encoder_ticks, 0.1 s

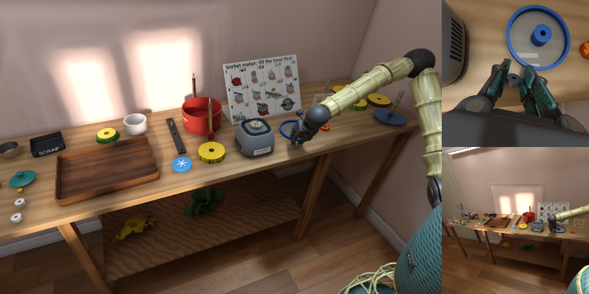R joints 159 53 26 124 -88 -85 -60, 612 -434 51, 19 -48 -86, -93 -36 -1, 29. Torso joints 401. Base. Camera 686 601 816, 20 -74 -65, -96 -28 2
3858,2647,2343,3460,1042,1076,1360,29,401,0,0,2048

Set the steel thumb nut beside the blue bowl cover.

3846,2600,2334,3491,974,1056,1422,16,401,0,0,2048
